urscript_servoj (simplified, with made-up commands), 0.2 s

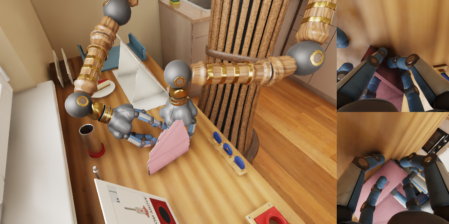R joints 38 51 -85 52 103 -90 -106, 633 -165 49, -45 63 -63, -22 61 76, 69, tips 0 -38 187, 35 0 178, -1 50 192, -34 0 179. L joints 12 34 -68 83 32 -97 52, 592 -75 28, -1 0 -100, -100 7 1, 9, tips 0 -4 169, 25 -6 188, 0 -33 181, -32 -2 189. Torso joints 549. Base. Camera 1063 135 646, -64 -34 -69, -44 90 -4
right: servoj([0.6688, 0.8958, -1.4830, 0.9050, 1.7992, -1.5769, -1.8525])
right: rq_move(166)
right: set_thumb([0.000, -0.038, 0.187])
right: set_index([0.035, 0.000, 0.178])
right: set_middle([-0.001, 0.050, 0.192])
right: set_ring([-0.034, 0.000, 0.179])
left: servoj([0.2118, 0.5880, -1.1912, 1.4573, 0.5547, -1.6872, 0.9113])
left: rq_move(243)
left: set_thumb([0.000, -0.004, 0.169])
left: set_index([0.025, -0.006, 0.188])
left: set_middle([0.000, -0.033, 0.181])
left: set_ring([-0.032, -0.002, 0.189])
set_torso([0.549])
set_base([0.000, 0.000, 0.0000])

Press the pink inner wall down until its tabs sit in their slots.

right: servoj([0.6908, 0.8957, -1.4989, 0.9645, 1.7691, -1.5608, -1.8113])
right: rq_move(187)
right: set_thumb([0.000, -0.039, 0.187])
right: set_middle([-0.002, 0.032, 0.190])
right: set_ring([-0.035, 0.000, 0.179])
left: servoj([0.2101, 0.5905, -1.1856, 1.4624, 0.5594, -1.6977, 0.9167])
left: rq_move(250)
left: set_thumb([0.000, -0.006, 0.167])
left: set_index([0.027, -0.010, 0.189])
left: set_middle([0.000, -0.030, 0.178])
left: set_ring([-0.032, -0.002, 0.190])
set_base([0.000, 0.000, -0.0002])
